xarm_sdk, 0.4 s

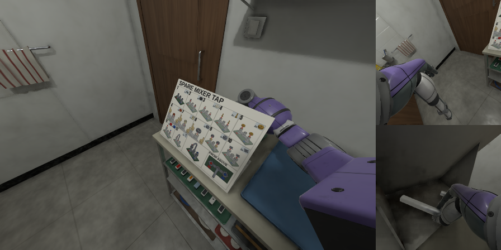R 488 -333 40, -27 21 -94, 61 79 -1, 4, tips 16 35 124, 15 63 125, 6 45 63, -11 43 56. L 401 291 319, 0 0 -100, -100 0 0, 96, tips 15 12 123, 21 -106 124, 4 -106 125, -13 -107 122. Base. Head -24 41. Camera 159 -35 484, 69 -31 -66, -41 -91 0
right.set_servo_cartesian([487.6, -333.0, 39.6, -179.6, -20.0, 142.0])
right.set_gripper_position(37)
right.move_thumb(16.2, 35.1, 123.7)
right.move_index(15.2, 63.4, 125.3)
right.move_middle(6.4, 45.1, 62.5)
right.move_ring(-10.8, 42.9, 55.5)
left.set_servo_cartesian([401.4, 290.6, 319.3, -179.9, -0.2, -90.0])
left.set_gripper_position(850)
left.move_thumb(15.1, 12.0, 123.1)
left.move_index(21.1, -105.7, 124.2)
left.move_middle(4.0, -106.2, 125.3)
left.move_ring(-12.5, -106.9, 121.5)
base.move(0.0, 0.0, 0.0)
head.move(-24.1, 41.0)

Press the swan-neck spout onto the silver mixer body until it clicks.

right.set_servo_cartesian([506.3, -353.0, 64.6, -180.4, -11.4, 144.8])
right.set_gripper_position(0)
right.move_thumb(18.4, 62.5, 111.1)
right.move_index(21.0, 33.4, 111.4)
right.move_middle(6.3, 44.9, 62.0)
right.move_ring(-10.8, 43.0, 55.4)
left.set_servo_cartesian([401.5, 290.9, 319.4, -179.9, -0.2, -90.0])
